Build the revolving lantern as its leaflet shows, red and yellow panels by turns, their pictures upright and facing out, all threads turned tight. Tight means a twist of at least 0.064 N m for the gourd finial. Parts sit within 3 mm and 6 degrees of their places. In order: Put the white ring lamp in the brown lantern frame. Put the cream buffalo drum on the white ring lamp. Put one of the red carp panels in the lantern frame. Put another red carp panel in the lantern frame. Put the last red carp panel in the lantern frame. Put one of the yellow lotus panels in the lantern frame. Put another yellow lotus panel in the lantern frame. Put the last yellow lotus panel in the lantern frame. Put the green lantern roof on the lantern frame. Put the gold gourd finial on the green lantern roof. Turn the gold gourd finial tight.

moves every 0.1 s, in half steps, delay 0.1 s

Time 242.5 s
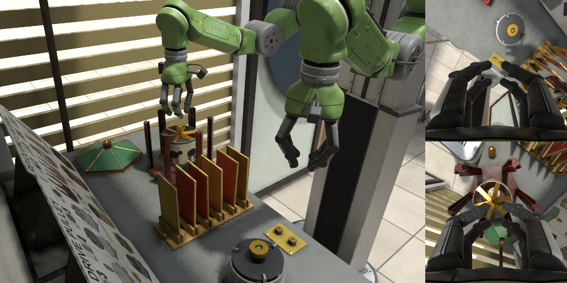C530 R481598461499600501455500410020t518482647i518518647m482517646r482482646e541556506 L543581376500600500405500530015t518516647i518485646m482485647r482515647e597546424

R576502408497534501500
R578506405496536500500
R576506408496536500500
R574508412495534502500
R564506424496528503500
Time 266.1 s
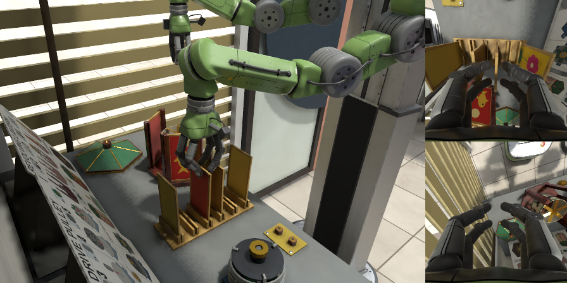C530 R474580533501600500535499406015t518484647i518516647m482516647r482485647e546543530 L494611411499600498421498439014t518515647i518485647m482485647r482516647e570557430

hold
hold
Lt500495500i500505500m500505500r500495500
hold
Lt500495500i500505500m500505500r500495500
Lt500495500i500505500m500505500r500494500
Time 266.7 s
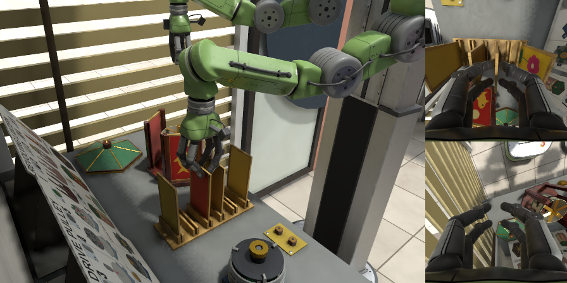C530 R474580533501600500535499406015t518484647i518516647m482516647r482485647e546543530 L495611411498600498421498439004t518510647i518490647m482489647r482511647e570558430

Lt500495500i500505500m500505500r500494500
L502496501t500499500i500501500m500501500r500494500
L502488501t500494497i500508496m500508496r500493496
L503476499t500486492i500521489m500520489r500481489
L504458500t500479488i500531482m500531482r500472482
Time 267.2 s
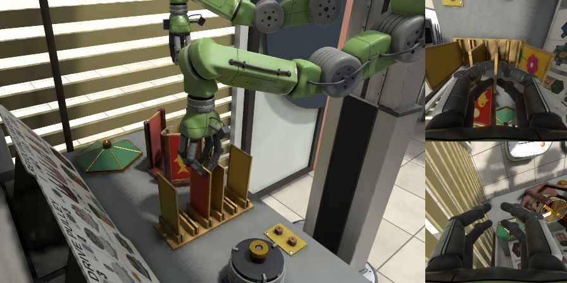C530 R474580533501600500535499406015t518484647i518516647m482516647r482485647e546543530 L494608411498600498421498439000t518507646i518491647m482491646r482507646e570557430

L504442500t500478487i500532480m500531481r500470481
L504420502t500479488
L504402502500498500500
L503386504
L501378507501498498500
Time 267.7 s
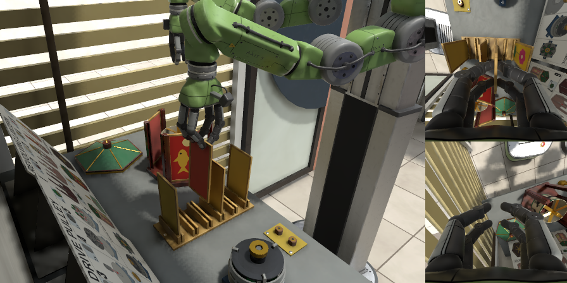C530 R474580533501600500535499406015t518484647i518516647m482516647r482485647e546543530 L495582412497600498421497438000t518507646i518492646m482492646r482507646e568547430

L501376525
L503386548501498498500
L503408580501498498500
L503434604501498498500
Re498502499 L504464620501498498500e506444547
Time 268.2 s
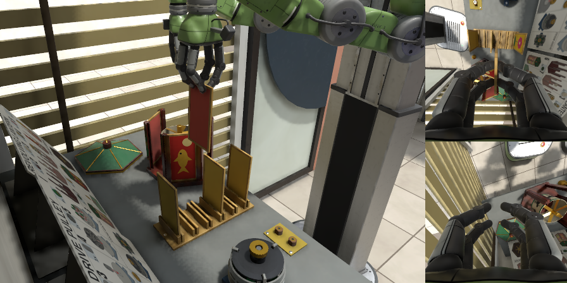C530 R474580533501600500535500406015t518484647i518516647m482516647r482485647e546543530 L494559428498600498422497437000t518507646i518492646m482492646r482507646e567526436

L504490624501498498500
L501508625503498499500
L502518623503498499500
L502520623503498499500
L503520617
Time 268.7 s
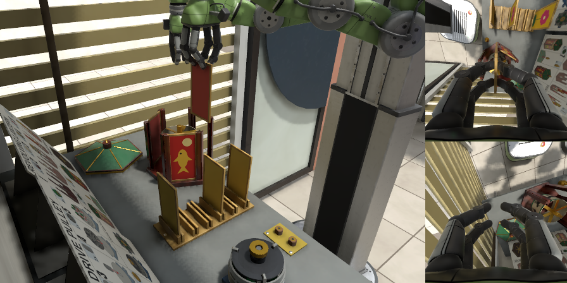C530 R474580533501600500535500406015t518484647i518516647m482516647r482485647e546543530 L494561462500600499424499435000t518507646i518492646m482492646r482507646e566525450

L502516601
L502514581504498502500
L503510557
L505506536
L504502520
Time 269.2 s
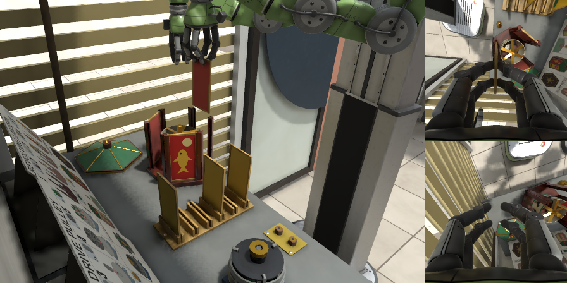C530 R474580533501600500535499406015t518484647i518516647m482516647r482485647e546543530 L493565482500600500424499435000t518507646i518492646m482492646r482507646e563529459

L505500509
L503500504
hold
hold
hold
hold
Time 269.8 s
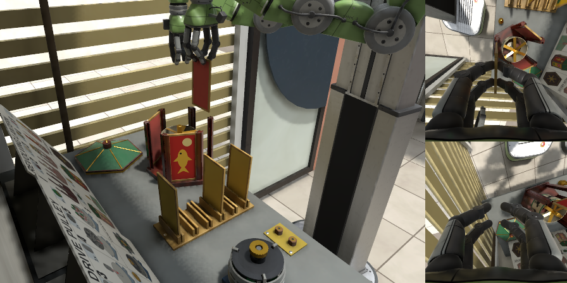C530 R474580533501600500535499406015t518484647i518516647m482516647r482485647e546543530 L493565484499600500424500435000t518507646i518492646m482492646r482507646e562529460

hold
hold
L505498498
hold
L504498497
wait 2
L503502499499500497500
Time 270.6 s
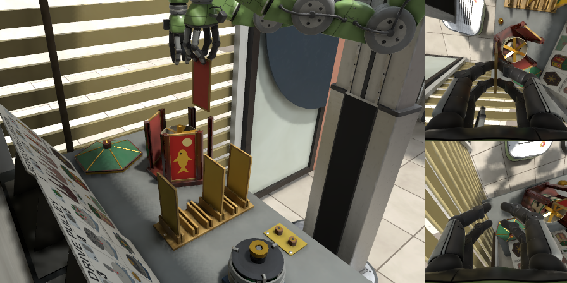C530 R474580533501600500535499406015t518484647i518516647m482516647r482485647e546543530 L493565483499600500424500435000t518507646i518492646m482492646r482507646e562529459

L501508498
L501510498499502497500
L502512496e497500501
L504516497e503502499
L505518498e504508497
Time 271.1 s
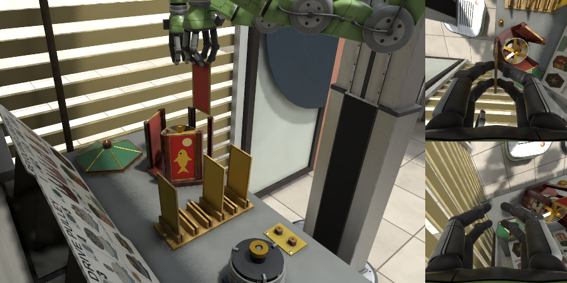C530 R474580533501600500535499406015t518484647i518516647m482516647r482485647e546543530 L493569483502600499424501435000t518507646i518492646m482492646r482507646e562529459

L505520498e503510499
L503524499e503512499
L503540499
L503558499
L503572499
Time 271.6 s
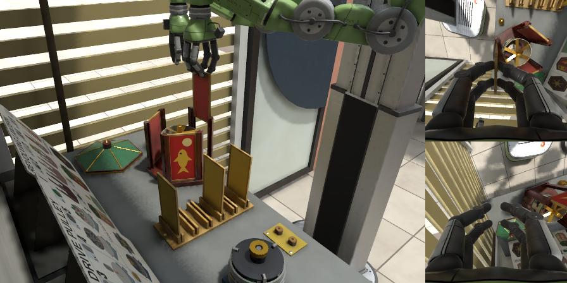C530 R474580533501600500535499406015t518484647i518516647m482516647r482485647e546543530 L493579483502600499424501435000t518507646i518492646m482492646r482507646e563535459

L504580497
L504582497
L504582497
L504574500
L504560500
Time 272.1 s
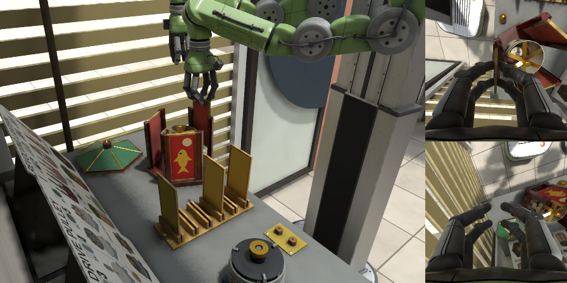C530 R474580533501600500535499406015t518484647i518516647m482516647r482485647e546543530 L493602483502600499424501435000t518507646i518492646m482492646r482507646e565547458

L503542499
L503528499
L504518497
L504510497
L503504499
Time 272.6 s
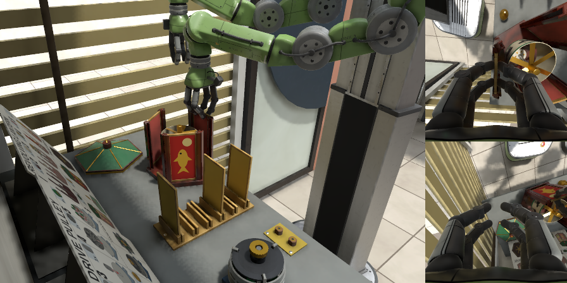C530 R474580533501600500535499406015t518484647i518516647m482516647r482485647e546543530 L493609483502600499424501435000t518507646i518492646m482492646r482507646e565551458

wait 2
Lt500484491i500525486m500523487r500478487
Lt500494498i500509497m500508497r500492497
Lt500501500i500499500m500499500r500501500
Lt500501500i500499500m500499500r500501500
L503488499t500501499i500499499m500499499r500501499
L504474497t500502499i500498499m500498499r500501499
L505464489t500506500i500495500m500495500r500506500
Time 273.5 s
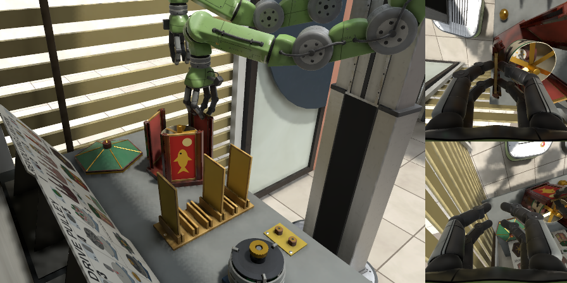C530 R474580533501600500535499406015t518484647i518516647m482516647r482485647e546543530 L493606483501600499424501435004t518510646i518489646m482489646r482510646e565550458

L506462474t500506500i500495500m500494500
L509468446m500496500
L511474419500502500500m500499500
L514480393
L515486378501504498500
